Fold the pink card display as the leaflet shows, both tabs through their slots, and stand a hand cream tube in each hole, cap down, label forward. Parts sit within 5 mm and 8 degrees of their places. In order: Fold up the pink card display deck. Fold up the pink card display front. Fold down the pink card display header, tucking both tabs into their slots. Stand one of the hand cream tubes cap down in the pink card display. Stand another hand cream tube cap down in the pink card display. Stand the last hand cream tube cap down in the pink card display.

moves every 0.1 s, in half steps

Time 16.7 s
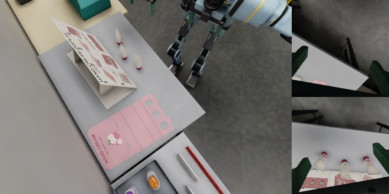C570 R488674419500600499582500442110e446635481 L554667383499600500582501442110e620628346

hold
B501501499
B503504497
B507509493
B510513490
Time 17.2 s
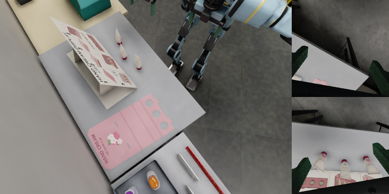C570 R488674418500600499581500441110e447635480 L553666382499600500581500442110e620628344

B514517487
B517521484
B519524481
B522527478
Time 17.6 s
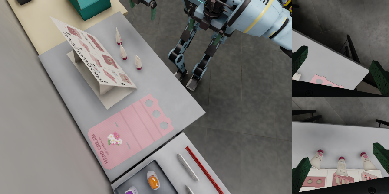C570 R489674411500600499578500437110e451635476 L552667372499600500578500438110e617628331

B524529476
B526532474
B528534473
B529535472
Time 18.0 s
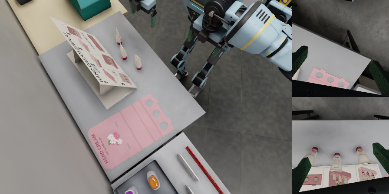C570 R489674402500600499573500432110e457635469 L549667357499600500573500432110e610628311

B530536472
B530536471
B530536471
B530536471
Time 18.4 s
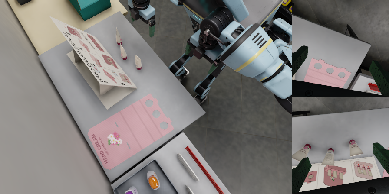C570 R489674390500600499566500425110e462635460 L545667340499600500567501425110e601628289

B529535472
B527533473
B526531475
B524529477
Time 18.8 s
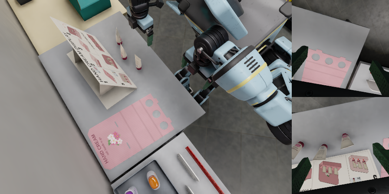C570 R487674379499600499560500420110e466635452 L539667325499600500560501420110e591628270

B521526479
B518523481
B516519485
B513516488
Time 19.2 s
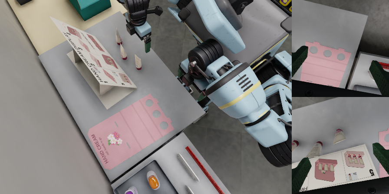C570 R486674372499600499555500417110e469635445 L534667315499600500555501417110e583628257

B509512491
B506508494
B503503497
hold
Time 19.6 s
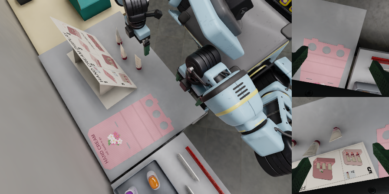C570 R485674369499600499554500416110e470635443 L532667311499600500554501416110e580628252

hold
hold
hold
hold
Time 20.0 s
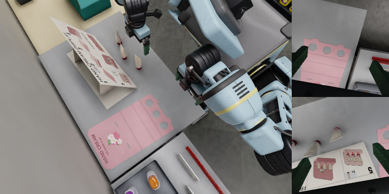C570 R485674370499600499554500416110e470635443 L532667312499600500554501416110e580628252

hold
R504524462500500500490 L493504467500474500490
R510550421 L486508433499448498500
R513560401e486502409 L484512417499440498500
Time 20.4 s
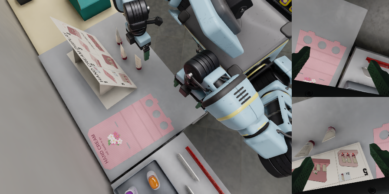C570 R486680362500600499554500416100e468636435 L531667305500600500569500428100e583629250

R512558406 L485512421499442498500
R511558410500502500500 L486510427499442498500
R511558410 L484510426499440498500
R512558406e506518407 L483510422499440498500e524506489
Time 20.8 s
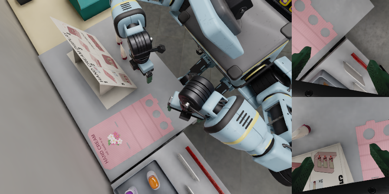C570 R489692341500600500553500415100e467638414 L527670288502600501594499466100e589632246

R512558406e510518408 L485512421498442499500e521504492
R510556408 L486510425498442499500e516506491
R510556408 L484510426498442499500e511508493
R512558406 L483510424499440498500e509510494
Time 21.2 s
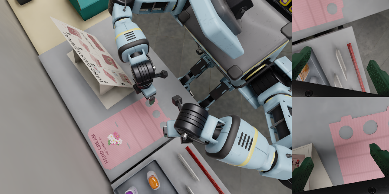C570 R491705320500600500553500415100e470644393 L524672270503600501599497511100e593634244

R510558406 L485510423499440498500e505506496
R512556408 L485510423498442499500
R512552414 L486510431498446499500
R507532448 L491506459498466501500
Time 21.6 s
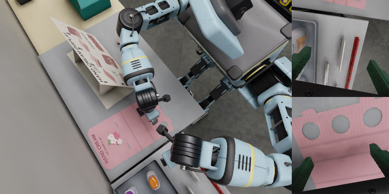C570 R494717300500600500553500415100e478653374 L520674254504600503584495553100e593636243

R500510484 L496502486
hold
hold
hold
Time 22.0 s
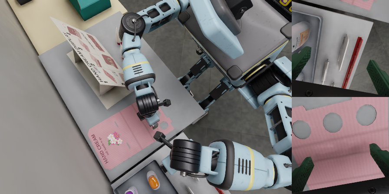C570 R494719298500600500553500415100e479654373 L520674252503600502582496557100e593636243

hold
R477522490499502502500
R455542479499504502500
R450550476499504502500
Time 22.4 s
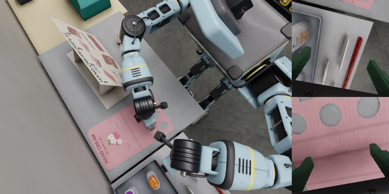C570 R489723296499600499552500415100e479657371 L520674252503600502582496557100e593636243

R455546481
R474536488499500502500
R491528496
R498516499
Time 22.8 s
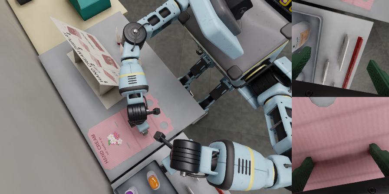C570 R483731293498600498551500414100e480663369 L520674252503600502582496557100e593636243

hold
hold
R516512512 L453526517
R533510522500498500500 L410550537
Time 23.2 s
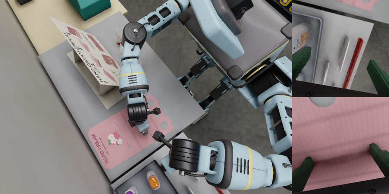C570 R484731294497600498551500414100e480662370 L516676254503600503582496557100e590636244

R546510531502496499500 L393560548499500498500e400510535
R553512535502494499500 L395558547e401516541
R559512540502494499500 L400556544e402526545
R563512541502494499500 L400562544e406530552
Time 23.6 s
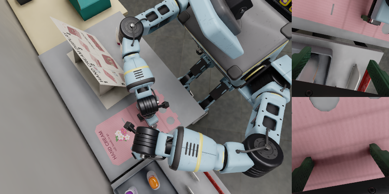C570 R494731300497600498554499416100e477659374 L493689264504600503582495557100e567640253

R560512540502494499500 L410566543
R557512536e499486504 L421572544
R553514535504496499500 L434580541
R543514530504496499500 L446586539
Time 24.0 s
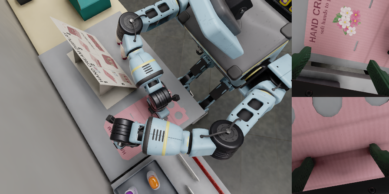C570 R506731307497600497557499418100e476656376 L476706274504600503582495557100e550650264

L453590540
R505512505 L460586538e462544542
R498512501 L477552523e478522527
L491516506e496508507
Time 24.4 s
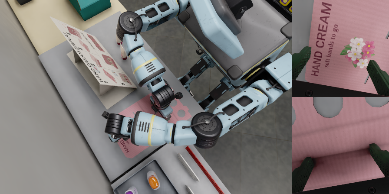C570 R508731309498600498558499418100e476656376 L468722281504600503582495557100e542659273

hold
hold
hold
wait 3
L498502499
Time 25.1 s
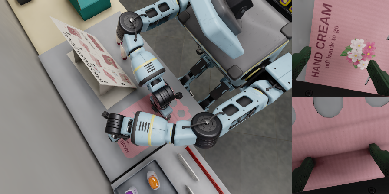C570 R508731309498600498558499418100e476656376 L467722281504600503582495557100e542659272

hold
hold
L499500498
R503512503
R511512509
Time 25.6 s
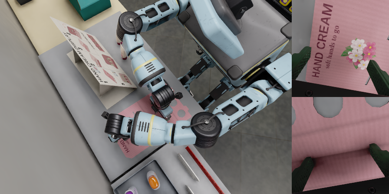C570 R509731309498600498558499418100e476656376 L467722281504600503582495557100e542660273

R518512514
R521514517
R519514516
hold
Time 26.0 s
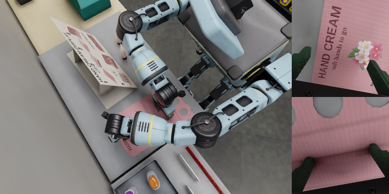C570 R512731311498600497558499418100e476655376 L467722281504600503582495557100e542660273

hold
hold
R503504503 L499510502498502501500
R500496500 L497520505498504501500
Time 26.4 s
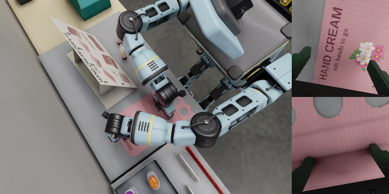C570 R512730311498600498558500418100e476655376 L467724281504600502582496557100e542660273

R492494494503502497500 L499524504500504500500
R486496487503506495500 L500524500
R492508492 L500522500
R497514497 L500520500
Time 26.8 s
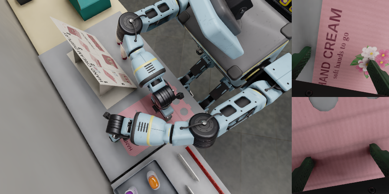C570 R510731309500600499556499417100e476656376 L467729282504600502583496555100e541663273

R500510500
R498510501 L500508500
hold
hold
R498512501502500501460 L505506503
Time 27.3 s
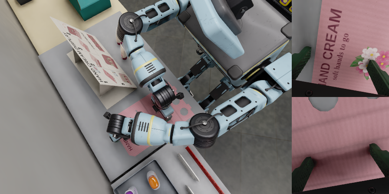C570 R510731309500600499556499417100e476656376 L467729282503600502583497556100e541663273

R498512501502500501460 L510506506500500500500
R498512501502500501463 L515504508
R499512502 L515504508
L508504506
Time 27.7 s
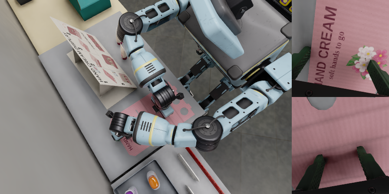C570 R510731309500600499556499417058e476656375 L469729283501600501583498556101e543662270

hold
hold
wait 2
L505478505
L508450506503500495500
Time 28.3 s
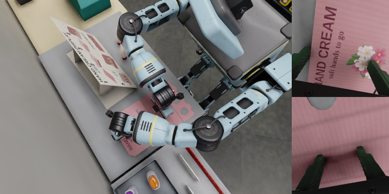C570 R510731309500600499556499417058e476656375 L469726283502600501583498556101e543661270

L513428509e506458498
L518418514503500495500e514448498
L526414518506500492500
L533416522509500487500
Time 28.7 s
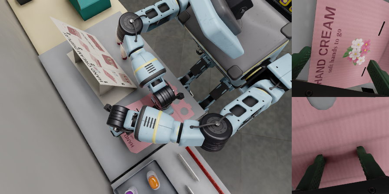C570 R510731309500600499556499417058e476656375 L473708286505600504583494556101e546651269

L538420527510500485500
L546426531512500482500
L551432536513502480500
L548436533511500480500e511470503
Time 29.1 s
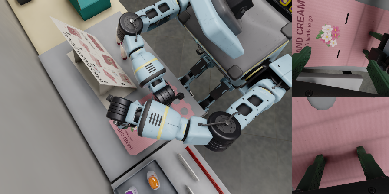C570 R510731309500600499556499417058e476656375 L483692293517598512581479554100e548645269

R497504503 L530438519507500488500e506468509
R499494504501502502500 L512448507505500495460e503476510
R511468511499500504500 L508474506503500497460
R528440517497500505500 L515504510501500498460
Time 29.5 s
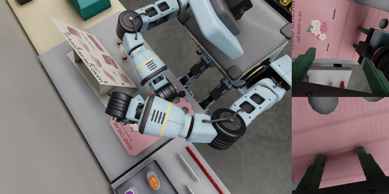C570 R512726311498600499556500417058e476654376 L487684295522597515580474554077e550640270

R543430528 L535532522502500493460
R551432534499500504500 L551550534506500490460
R555442535499500504500e514448507 L563562543509500489460
R557454536499500502500 L571570547509500489460
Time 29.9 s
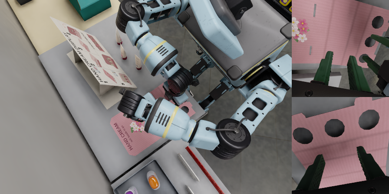C570 R523712318495600497555500417058e478643378 L499695303528594519578466552020e553643263

R556468537499500502500 L573572548509500487500e517526471
R554480537499500504500 L573570548509500487500
R551494534499500502500 L573570548509500487500
R543502528499500502500 L568566546509500487500
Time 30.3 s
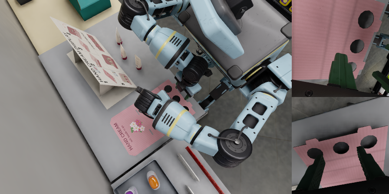C570 R535708326493600495555500417058e482637378 L515711314537590524575456550000e557650257

R525502516 L540538526
L513512509
hold
hold
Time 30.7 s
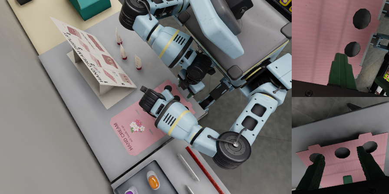C570 R537708327492600495555500417058e483636376 L518714316539589526574454549000e558653256

R505532505497500505500 L502510501501500498500
R508562508492500510500 L505520503
R508570508491498513500 L505522503501500498500
R504566505491500513500e523512469 L505522503501500498500
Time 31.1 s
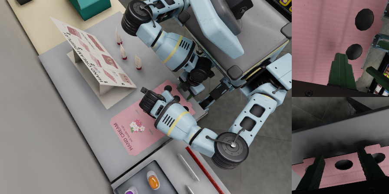C570 R539721329485598490556500417058e485639372 L519718317540588526573452549000e557655256

R496562499491500513500e521512471 L505522503501500498500
R490556494491500513500 L505524503501500498500
R493534496 L503532503e496514501
R496510499499500502500 L502538501e496514501
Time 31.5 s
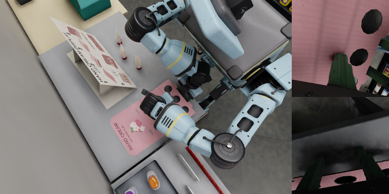C570 R538730328479597486556500417058e489641367 L520725317541587527572450548000e556659256

L502536501e496516501
R498498499 L502530499e496516501
R495486497 L500518500e498508501
R490470494 L500514500
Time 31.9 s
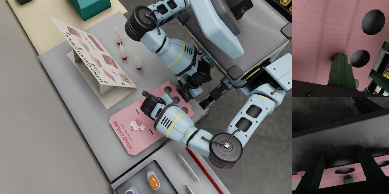C570 R537728328478597485556500417058e488641367 L520728317541587527572450548000e556661256

R485464490501500498500
R482468488503500495500
R479470485
R474472482501500498500
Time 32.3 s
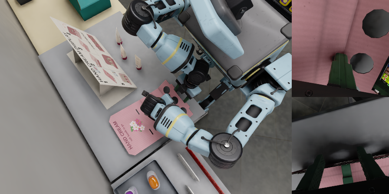C570 R533721326480597487556500417058e486638372 L520728317542587527572450548000e556661256

R470476479498500501500
R465482476495500505500
R465490476492500510500e504486505
R472498481493500512500e506486500
